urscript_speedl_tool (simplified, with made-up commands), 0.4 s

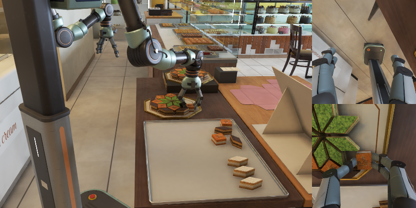R 166 514 1143, 0 100 0, 99 0 10, 29, tips 0 -24 145, 12 23 146, -12 23 146. L -275 344 1489, 0 100 0, 80 0 -60, 126, tips 0 75 145, 12 -74 147, -12 -74 147. Base. Camera 546, 0 41 91, 100 -1 0

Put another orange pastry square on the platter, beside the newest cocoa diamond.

right: speedl(in_tool([-0.005, 0.001, -0.001, 0.00, 0.00, 0.00]), a=5)
right: rq_move(225)
right: set_thumb([0.000, 0.000, 0.000])
right: set_index([0.000, 0.000, 0.000])
right: set_middle([0.000, 0.003, 0.001])
left: speedl(in_tool([0.000, 0.000, 0.000, 0.00, 0.00, 0.00]), a=5)
left: rq_move(0)
left: set_thumb([0.000, 0.000, 0.000])
left: set_index([0.000, 0.000, 0.000])
left: set_middle([0.000, 0.000, 0.000])
set_base([0.000, 0.000, 0.000])
